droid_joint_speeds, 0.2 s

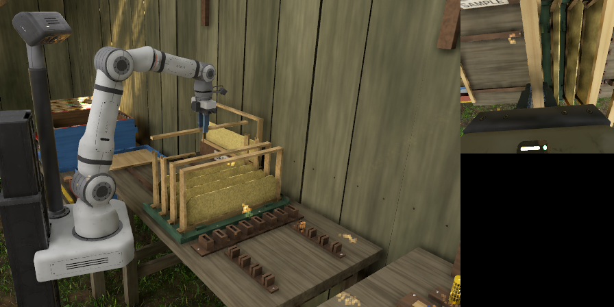R joints -24 9 95 1 75 7, 490 191 301, 0 1 -100, 28 -96 -1, 22. Torso joints 400. Base. Camera 65 -1247 748, 33 88 -34, 94 -34 3

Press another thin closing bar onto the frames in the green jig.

[0.46, -0.02, 0.06, 0.00, -0.05, -0.46, 1.00, 0.000, 0.000, 0.000, 0.00]
